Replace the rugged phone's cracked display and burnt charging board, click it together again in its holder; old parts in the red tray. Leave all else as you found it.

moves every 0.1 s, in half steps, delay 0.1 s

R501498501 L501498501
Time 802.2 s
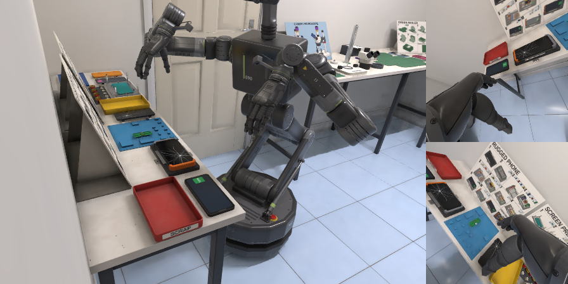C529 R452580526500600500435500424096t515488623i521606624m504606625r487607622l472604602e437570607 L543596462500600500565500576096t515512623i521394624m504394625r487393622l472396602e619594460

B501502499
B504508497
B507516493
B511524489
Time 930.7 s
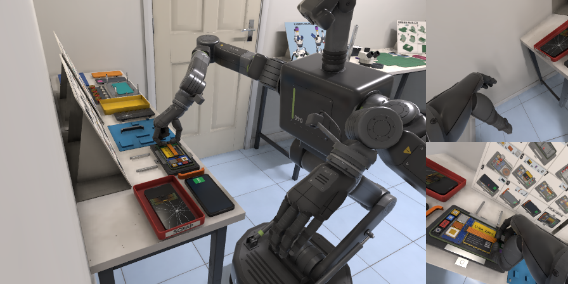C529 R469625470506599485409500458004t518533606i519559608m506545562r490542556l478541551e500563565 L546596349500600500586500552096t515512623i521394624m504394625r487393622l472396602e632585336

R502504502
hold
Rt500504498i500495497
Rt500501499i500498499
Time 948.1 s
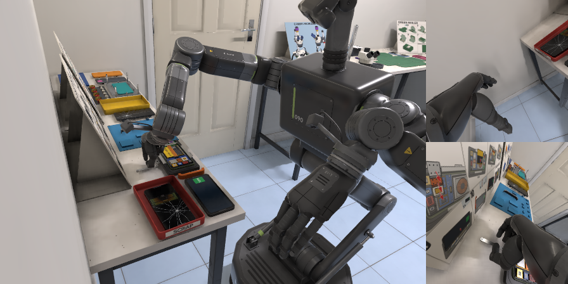C529 R458627441488599494460500592006t518532606i518562608m506543574r490540566l478540559e483555494 L546596349500600500586500552096t515512623i521394624m504394625r487393622l472396602e632584337

hold
hold
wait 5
R502508502
R502516502
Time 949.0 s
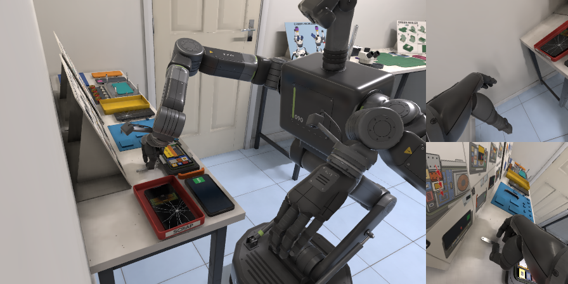C529 R457628441487599494460500592006t518532606i518562608m506543574r490540566l478540559e483555494 L546596349500600500586500552096t515512623i521394624m504394625r487393622l472396602e632584337

R500518502502500500500
R500512502
R502506502
R502502502
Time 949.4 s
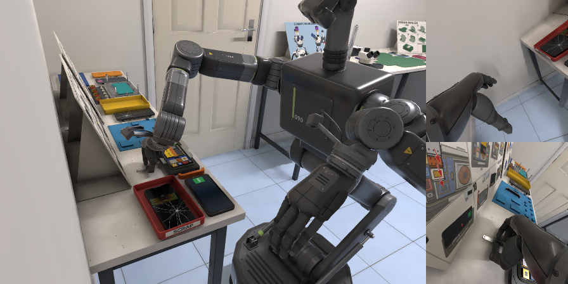C529 R457631441487599495460499592006t518532606i518562608m506543574r490540566l478540559e483557493 L546596349500600500586500552096t515512623i521394624m504394625r487393622l472396602e632584337

hold
R500498502t500502500i500497500
Rt500504500i500495500
Ri501494500
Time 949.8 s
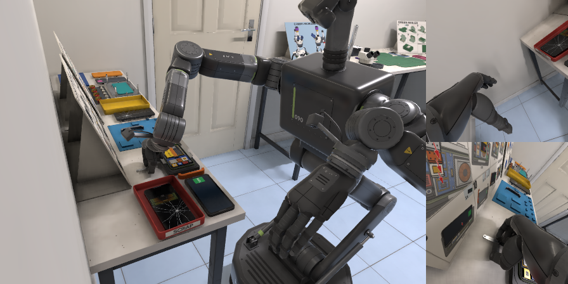C529 R457631441487599495460499592005t518533606i518562608m506543574r490540566l478540559e483557493 L546596349500600500586500552096t515512623i521394624m504394625r487393622l472396602e632584337

Rt500503500i501494500
Ri501494500
Rt500502500i500497499
Rt500499499
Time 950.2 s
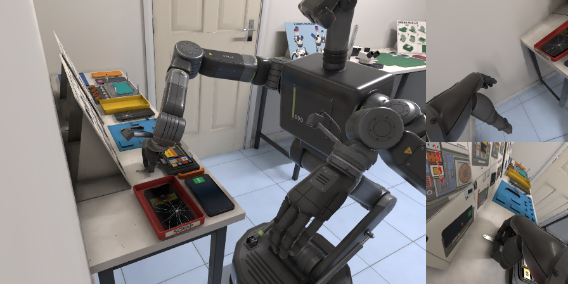C529 R457631441487599495460499592000t518536607i519555609m506543574r490540566l478540559e483557493 L546596349500600500586500552096t515512623i521394624m504394625r487393622l472396602e632584337

Rm500500498r500500498l500500499
Rt500501499i500498499l500500498
Ri500498499m500500498r500500498
Rm500500498
Rr499500499l501500499
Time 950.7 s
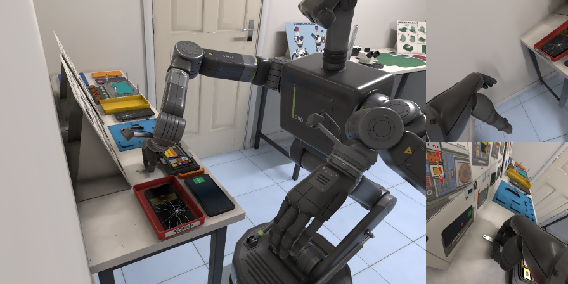C529 R457631441487599495460499592000t518535606i519553608m506544572r491540563l478540557e483557493 L546596349500600500586500552096t515512623i521394624m504394625r487393622l472396602e632584337

hold
R500496502
R500492502
R502488502
R502486502
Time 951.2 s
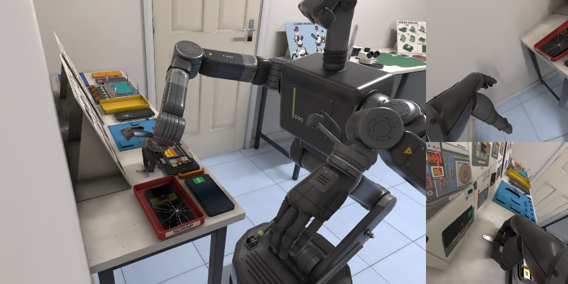C529 R457631441487599495460499592000t518535606i519553608m506544570r490540563l479540557e483557493 L546596349500600500586500552096t515512623i521394624m504394625r487393622l472396602e632584336

R502484502
R500482504e502484500
hold
R500494502
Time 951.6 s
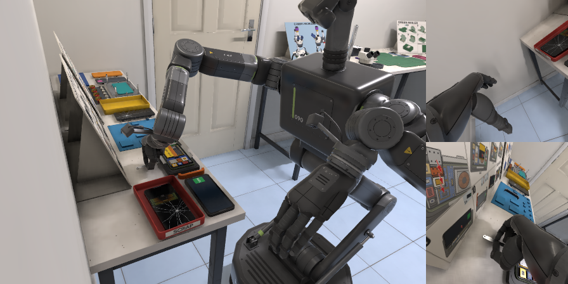C529 R458628441487599495460500592000t518535606i519553608m506544570r490540563l479540557e483555493 L546596349500600500586500552096t515512623i521394624m504394625r487393622l472396602e632584336

hold
hold
hold
R504488504
R509476507
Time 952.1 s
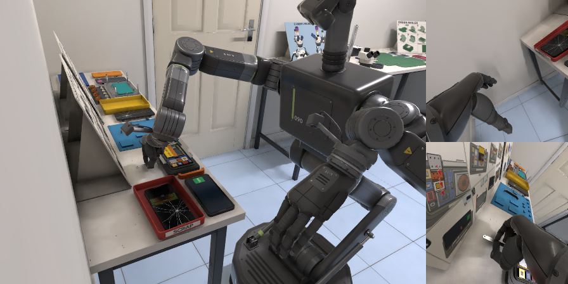C529 R457627441487599495460499592000t518535606i519553608m506544570r490540563l479540557e484554493 L546596349500600500586500552096t515512623i521394624m504394625r487393622l472396602e632585336

R527468516
R546472528498500502500
R565482540e506460529
R574490545e508458527
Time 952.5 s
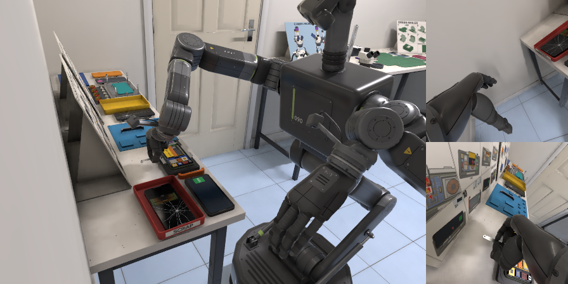C529 R461623443487599495460499592000t518535606i519553608m506544570r490540563l479540557e484551497 L546596349500600500586500552096t515512623i521394624m504394625r487393622l472396602e632585336

R573498542500498500500
R563504538
R542510526
R525512516
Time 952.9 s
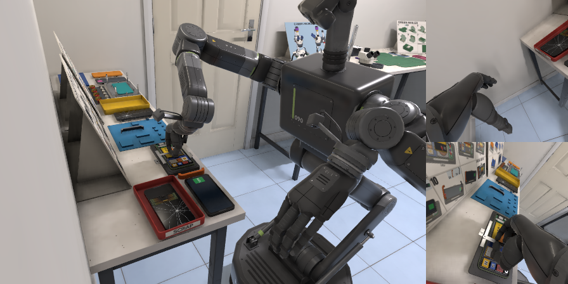C529 R476622452486599494459500591000t518535606i519553608m506544570r490540563l479540557e484545502 L546596349500600500586500552096t515512623i521394624m504394625r487393622l472396602e632585336

R511510509
R504506504
hold
hold
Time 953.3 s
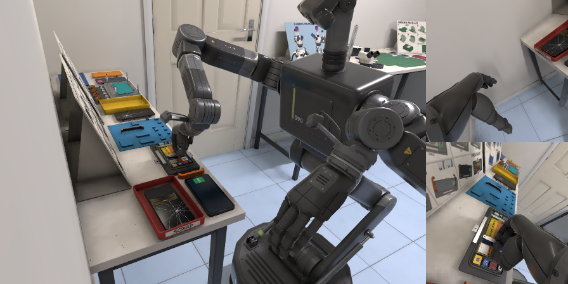C529 R479624454486599494459500591000t518535606i519553608m506544570r490540563l479540557e484546502 L546596349500600500586500552096t515512623i521394624m504394625r487393622l472396602e632585336

R502500502
hold
hold
R500498502
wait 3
R500502502500500502500
hold
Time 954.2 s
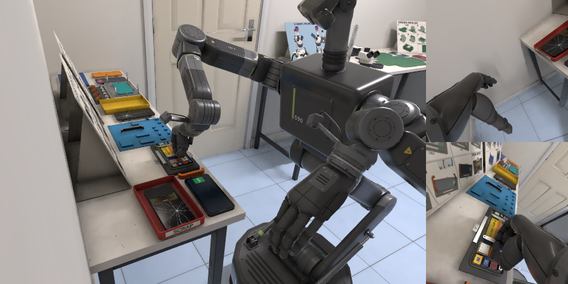C529 R479625454486599494459500591000t518535606i519553608m506544570r490540563l479540557e484546502 L546596349500600500586500552096t515512623i521394624m504394625r487393622l472396602e632585336

R502504502
R502504502
R502504502
R500504502
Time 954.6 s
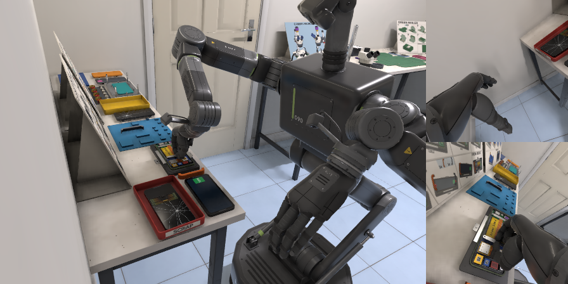C529 R479626454485599494459500591000t518535606i519553608m506544570r490540563l479540557e484547502 L546596349500600500586500552096t515512623i521394624m504394625r487393622l472396602e632585336

R500504502
hold
R502500502
hold
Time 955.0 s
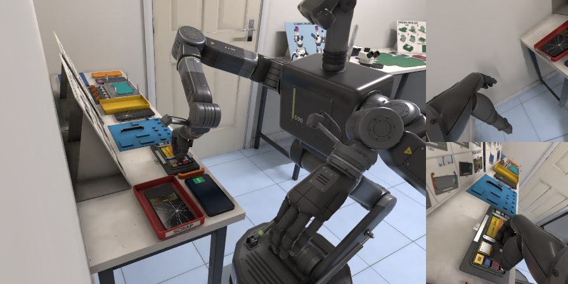C529 R479627454485599494459500591000t518535606i519553608m506544570r490540563l479540557e484547501 L546596349500600500586500552096t515512623i521394624m504394625r487393622l472396602e632585336

hold
R500500502t500501499i500499500
Rt500499500i500499500
Ri500501500
Rt500498500i500502500
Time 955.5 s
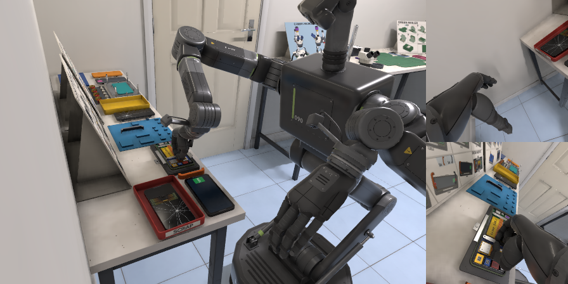C529 R479627454485599494459500591000t518535606i519553608m506544570r490540563l479540557e484548501 L546596349500600500586500552096t515512623i521394624m504394625r487393622l472396602e632585336

Rt500497500i500503500
Rt500496501i499504500
Rt500495501i499506500
Rt500495501
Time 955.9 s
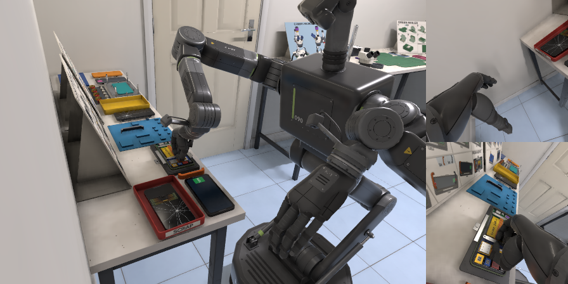C529 R479627453485599494459500591002t518533606i519556607m506544570r490540563l479540557e484548501 L546596349500600500586500552096t515512623i521394624m504394625r487393622l472396602e632585336

hold
Rt500497501i500500501
R502494502t500497501i500499500
R502484502i500499500
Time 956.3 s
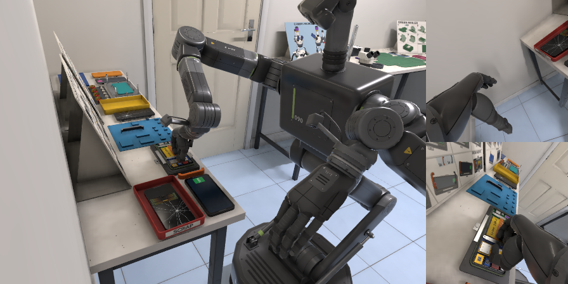C529 R479627454485599494459500591008t518529606i518560607m506544570r490540563l479540557e484548502 L546596349500600500586500552096t515512623i521394624m504394625r487393622l472396602e632585336

R502472498t500500501i500501500
R507462493t500504499i500502500m500500502r500500502l500500502
R511466487500494500500t500505499
R514474483500482500500m500500502r500500502
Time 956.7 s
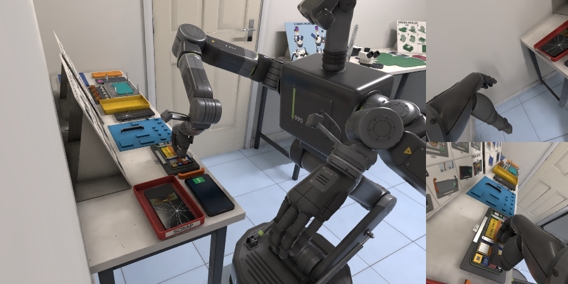C529 R479622453485599494459500591008t518529607i518560608m506543571r490540563l479540557e484545502 L546596349500600500586500552096t515512623i521394624m504394625r487393622l472396602e632585336

R514484481502470500500m500500502l500500501
R516490479504464498500m500500502r500500501
R516494475504460498500
R518496474504460498500
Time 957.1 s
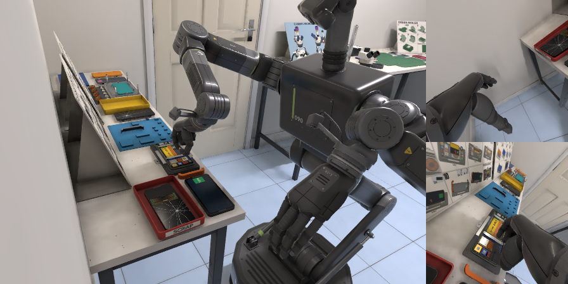C529 R482619449487599493444499583005t518532606i518562608m506543573r490540565l478539559e486543500 L546596349500600500586500552096t515512623i521394624m504394625r487393622l472396602e632585336

R521496472504460498500
R523496468504460498500
R521496468502458500500e507488485
R523498468502458500500e510488481
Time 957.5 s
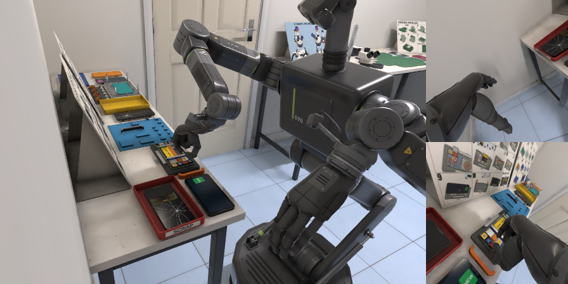C529 R486618442490599493424497564005t518532606i518562608m506543574r490540566l478539559e486542497 L546596349500600500586500552096t515512623i521394624m504394625r487393622l472396602e632585336

R523498468504460498500
R523500468504460498500
R521498466502458498500
R523498468502458498500
